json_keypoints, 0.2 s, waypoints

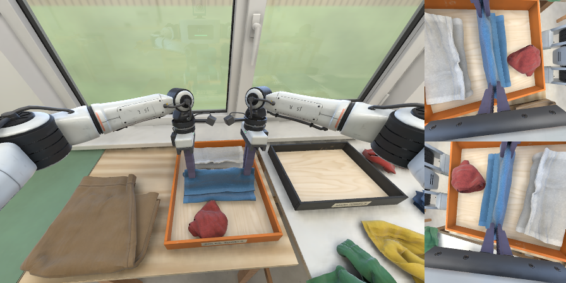R 503 -124 84, -25 4 -97, 97 6 -25, 7. L 491 72 84, -25 -7 -97, -97 -6 25, 8. Base. Head 0 41. Camera 154 0 529, 75 0 -66, 0 -100 0
{"right": {"points": [533.3, -128.5, 199.7, 489.8, -125.0, 87.1, 515.8, -123.3, 80.3]}, "left": {"points": [520.6, 80.9, 200.0, 477.3, 71.6, 87.6, 504.2, 73.2, 80.6]}, "base": [0.0, 0.0, 0.000], "head": [0.001, 0.720]}

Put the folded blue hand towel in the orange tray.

{"right": {"points": [548.4, -127.7, 187.3, 504.4, -124.4, 75.0, 527.5, -122.8, 68.6]}, "left": {"points": [535.3, 81.6, 187.3, 490.6, 72.3, 75.5, 516.2, 73.9, 68.3]}}
